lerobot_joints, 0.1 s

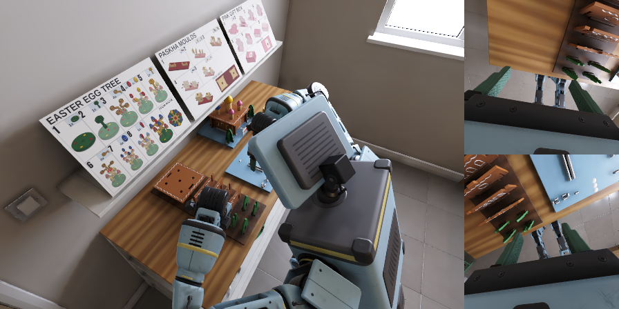R joints 151 34 -93 112 -60 94 -87, 404 -119 1089, 0 0 -100, -25 -97 0, 73. L joints 135 51 -78 122 111 -102 75, 400 206 1062, 3 -5 -100, 1 -100 5, 110. Torso joints 378. Base. Camera 154 500 1858, 36 -57 -74, -86 -51 -1
{"right_j1.pos": 151.0, "right_j2.pos": 34.1, "right_j3.pos": -92.9, "right_j4.pos": 112.5, "right_j5.pos": -59.9, "right_j6.pos": 93.7, "right_j7.pos": -86.5, "right_grip.pos": 66, "left_j1.pos": 135.2, "left_j2.pos": 50.9, "left_j3.pos": -77.9, "left_j4.pos": 122.0, "left_j5.pos": 111.1, "left_j6.pos": -101.9, "left_j7.pos": 75.4, "left_grip.pos": 100, "t1.pos": 378.3, "forward.pos": 0.0, "left.pos": 0.0, "turn_left.pos": 0.0}

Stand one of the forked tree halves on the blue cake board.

{"right_j1.pos": 152.6, "right_j2.pos": 31.5, "right_j3.pos": -96.3, "right_j4.pos": 113.6, "right_j5.pos": -59.2, "right_j6.pos": 89.4, "right_j7.pos": -70.3, "right_grip.pos": 36, "left_j1.pos": 133.7, "left_j2.pos": 56.5, "left_j3.pos": -76.8, "left_j4.pos": 122.2, "left_j5.pos": 109.0, "left_j6.pos": -99.9, "left_j7.pos": 70.9, "left_grip.pos": 100, "t1.pos": 378.2, "forward.pos": 0.0, "left.pos": -0.1, "turn_left.pos": 0.0}
